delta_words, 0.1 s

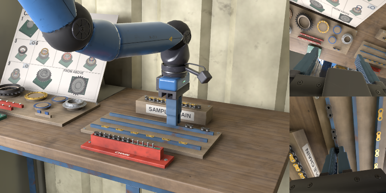R 78 388 984, 0 100 0, -45 0 -89, 10. L -265 127 1184, 0 100 0, 95 0 -30, 94. Base. Camera 420, 0 31 95, 100 0 0

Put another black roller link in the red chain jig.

R up 7 tipaway 0 close 4 L right 0 B500500500
